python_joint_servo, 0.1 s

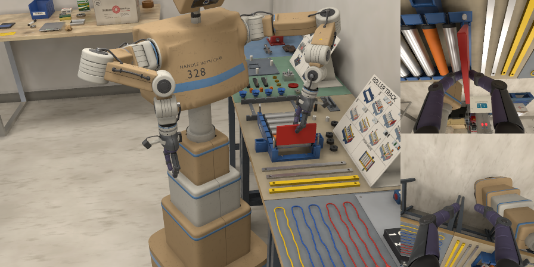R joints 118 48 -124 119 -70 10 -12, 342 -327 185, 0 0 -100, -98 18 0, 27, tips 0 -22 146, 0 21 147. L joints 102 41 -115 109 -62 14 -52, 342 235 141, -12 -21 -97, 87 -50 0, 3, tips 0 9 145, 0 -11 146. Torso joints 575. Base. Camera 1387 -852 995, -74 45 -50, 55 83 -5
right.servo_j([2.067, 0.831, -2.171, 2.077, -1.216, 0.171, -0.208])
right.gripper.move(0.027)
right.move_thumb(0.000, -0.022, 0.146)
right.move_index(0.000, 0.021, 0.147)
left.servo_j([1.784, 0.717, -2.010, 1.905, -1.086, 0.240, -0.909])
left.gripper.move(0.003)
left.move_thumb(0.000, 0.009, 0.145)
left.move_index(0.000, -0.011, 0.146)
torso.move(0.575)
base.move(0.000, 0.000, 0.000)

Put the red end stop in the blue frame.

left.servo_j([1.780, 0.704, -2.012, 1.890, -1.090, 0.245, -0.911])
left.gripper.move(0.000)
left.move_thumb(0.000, -0.014, 0.132)
left.move_index(0.000, 0.024, 0.123)
